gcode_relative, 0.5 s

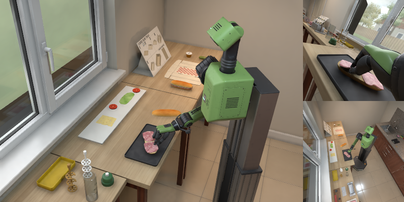R 310 -216 46, 49 18 -85, 87 0 50, 0, tips 15 37 126, 16 52 126, 6 44 68, -10 41 61. Base. Camera 606 1194 1281, -15 -82 -55, -99 17 2

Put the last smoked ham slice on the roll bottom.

G91 G1 X-22.7 Y1.4 Z15.6 A5.8 B-0.4 C3.1 S10.4
M100 (thumb) -0.4 -12.6 0.9
M100 (index) -2.6 19.6 2.4
M100 (middle) 0.0 -0.1 5.4
M100 (ring) 0.0 -1.0 4.3
